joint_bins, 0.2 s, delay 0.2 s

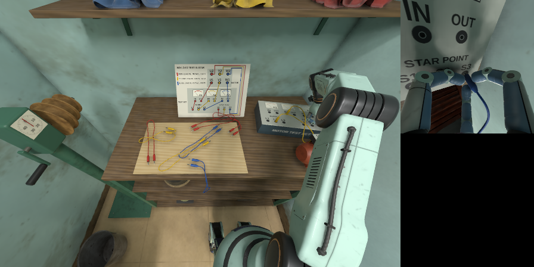R joints 28 50 55 -31 72 103, 499 -430 995, -27 -47 -84, -42 -72 54, 16, tips 0 -13 129, 16 8 132, -16 7 132. Torso joints 279. Base. Camera 47 209 1521, 60 -1 -80, -1 -100 0

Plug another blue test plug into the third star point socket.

133 126 126 144 127 117 37 128 128 128 128 128 128 128 128 128 128 128 128 128
